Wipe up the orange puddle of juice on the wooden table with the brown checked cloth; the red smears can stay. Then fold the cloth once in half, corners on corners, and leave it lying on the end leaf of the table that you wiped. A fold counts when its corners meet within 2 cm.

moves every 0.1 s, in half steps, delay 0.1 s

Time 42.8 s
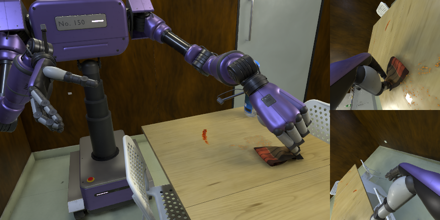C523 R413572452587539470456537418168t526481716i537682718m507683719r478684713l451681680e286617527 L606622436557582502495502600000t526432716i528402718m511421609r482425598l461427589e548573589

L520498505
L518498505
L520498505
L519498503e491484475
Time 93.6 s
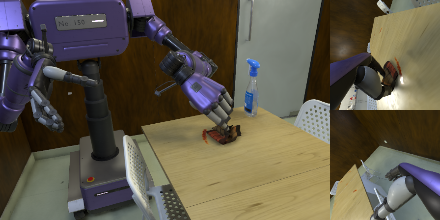C523 R413572452587539470456537418168t526481716i537682718m507683719r478684713l451681680e286617527 L551619484558580517469502595021t526452718i527386720m511424630r482430616l463432605e551588611

hold
Lt500494500i499505500
hold
Lt500494500i500505500
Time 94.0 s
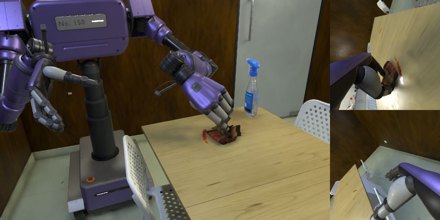C523 R413572452587539470456537418168t526481716i537682718m507683719r478684713l451681680e286617527 L551619484558580517469502595017t526449718i527387720m511424630r482430616l463432605e551588611

Lt500495499i500504499m500500499r500500499l501500499
Lt500491498i501509498m500500495r500499495l501499496
Lt501488497i502512497m500501494r500500495l501499495
Lt501489497i502511497m500501494r500500495l501499495
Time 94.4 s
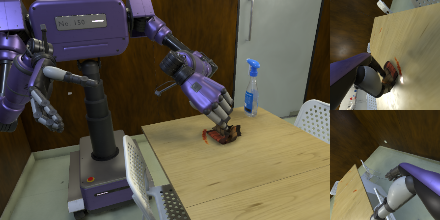C523 R413572452587539470456537418168t526481716i537682718m507683719r478684713l451681680e286617527 L551619484558580517469502595004t526440717i527395718m511424627r482429613l463431602e551588611

Lt501492498i501507498m500500494r500499495l501499496
Li500504499m500500494r500499495l501499496
Lm500500495r500499495l501499496
Lt500496499i500504499m500500495r500499495l501499496
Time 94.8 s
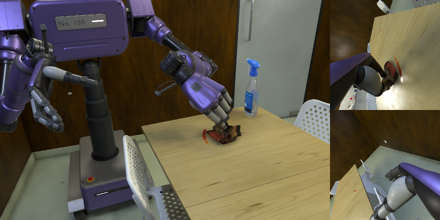C523 R413572452587539470456537418168t526481716i537682718m507683719r478684713l451681680e286617527 L551619484558580517469502595000t527433715i529403717m511424619r483429607l463430596e551588611

Lt500495499m500500495r500499495l500499496
Lm500500495r500499495l500499496
Lt500495499i501505499m500499495r499498496l500499496
Lt500495499l500499497
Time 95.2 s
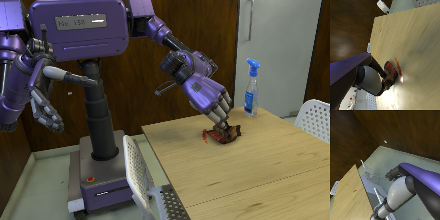C523 R413572452587539470456537418168t526481716i537682718m507683719r478684713l451681680e286617527 L551619484558580517469502595000t527432715i529403717m512424613r483428600l462428591e551588611

Lt500494499i501506499m500498497r499498498
Lr500497499l500499499
L500492500t500493498i501507498
L498474494t500492498i501508498r500498499
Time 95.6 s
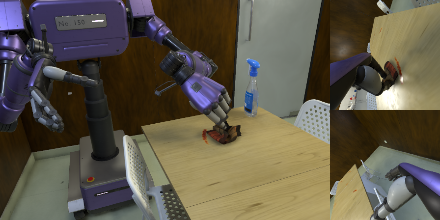C523 R413572452587539470456537418168t526481716i537682718m507683719r478684713l451681680e286617527 L551619484558580517469502595000t527432716i529403718m512421610r483425598l461427589e551588611

L497458488
L494450485
L491452484t500491497i501509497
L488456478e487482452
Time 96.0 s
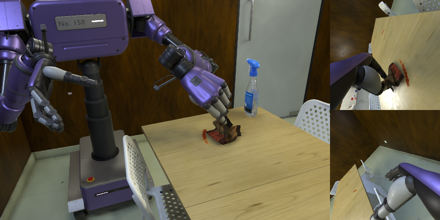C523 R413572452587539470456537418168t526481716i537682718m507683719r478684713l451681680e286617527 L551611482558580517469502595000t527432716i529404718m512421610r483424598l461427588e550586607

L483458476
L479460475
L479468477
L488482487
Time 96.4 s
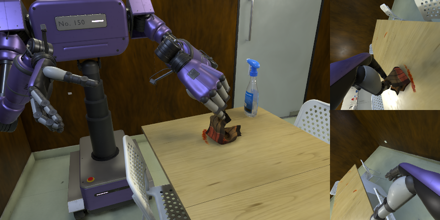C523 R413572452587539470455537418168t526481716i537682718m507683719r478684713l451681680e286617527 L547602476557580517469502595000t527432716i529404718m512421610r483424598l461427588e548582599

hold
hold
hold
hold
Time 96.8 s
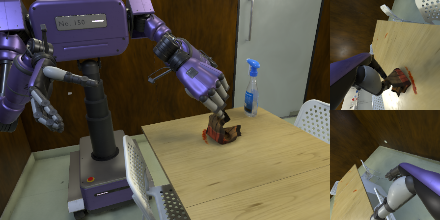C523 R413572452587539470456537418168t526481716i537682718m507683719r478684713l451681680e286617527 L546601475557580517469502595000t527432716i529404718m512421610r483424598l461427588e547581596

hold
hold
hold
hold
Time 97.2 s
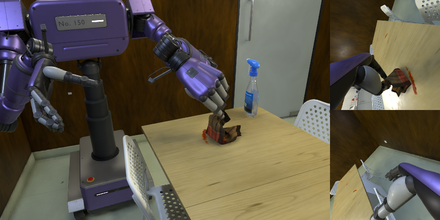C523 R413572452587539470456537418168t526481716i537682718m507683719r478684713l451681680e286617527 L546601475558580517469502595000t527432716i529404718m512421610r483424598l461427588e547581596

hold
L511462503
L524428504
L533408506
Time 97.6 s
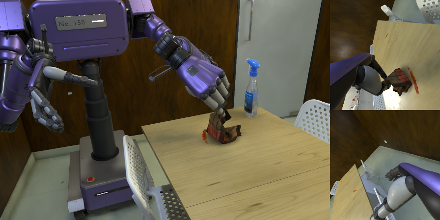C523 R413572452587539470456537418168t526481716i537682718m507683719r478684713l451681680e286617527 L548597475558580517469503595000t527432716i529404718m512421610r483424598l461427588e548581596

L533414508
L539418508499500498500
L540422510497498497500e516462489
L543422513495498495500
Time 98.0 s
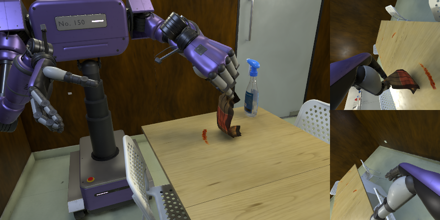C523 R413572452587539470456537418168t526481716i537682718m507683719r478684713l451681680e286617527 L556579476558580516470503595000t527432716i529404718m512421610r483424598l461427588e552572594

L546422517494498493500
L548428518494500493500
L550430517492500494500
L553434519493498496500
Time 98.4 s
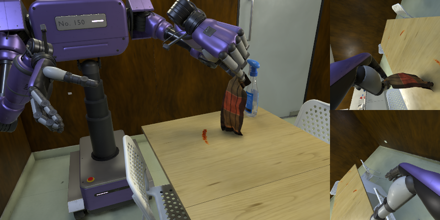C523 R413572452587539470456537418168t526481716i537682718m507683719r478684713l451681680e286617528 L566563479562578513470508595000t527432716i528404718m512421610r483424598l461427588e557565596

L553438519495498495500
L546448517495500495500
L537458515496500495500
L522476511
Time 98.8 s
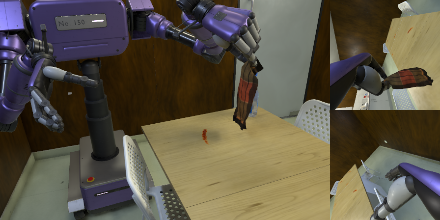C523 R413572452587539470456537418168t526481716i537682718m507683719r478684713l451681680e286617528 L577551482564577510470513594000t527432716i528404718m512421610r483424598l461427588e562559601

hold
hold
L499498502
hold
